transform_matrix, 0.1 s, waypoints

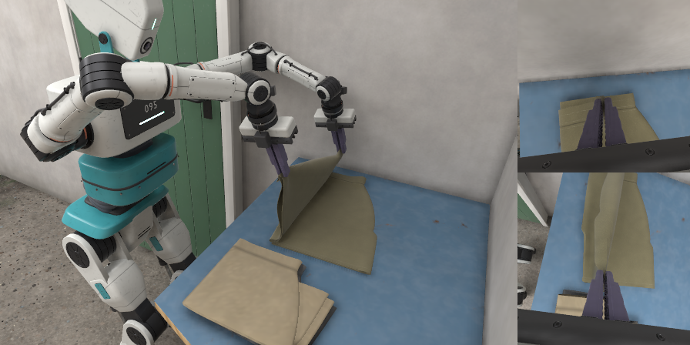R 516 66 1033, 16 34 -93, 99 -1 17, 4. L 558 492 920, 16 34 -93, 98 0 17, 5. Base. Camera 859 -747 1533, -39 77 -50, 89 46 1
right matrix: -0.049 0.985 0.163 0.516 0.940 -0.010 0.342 0.066 0.338 0.170 -0.926 1.033; gripper: 0.004
left matrix: -0.056 0.985 0.164 0.558 0.939 -0.004 0.343 0.492 0.338 0.173 -0.925 0.920; gripper: 0.005
base: 0.000 0.000 0.000

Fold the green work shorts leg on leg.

right matrix: -0.052 0.987 0.150 0.507 0.940 -0.003 0.342 0.066 0.338 0.158 -0.928 1.034; gripper: 0.000
left matrix: -0.056 0.985 0.165 0.549 0.939 -0.004 0.344 0.493 0.339 0.174 -0.924 0.919; gripper: 0.004
base: 0.007 0.000 0.000
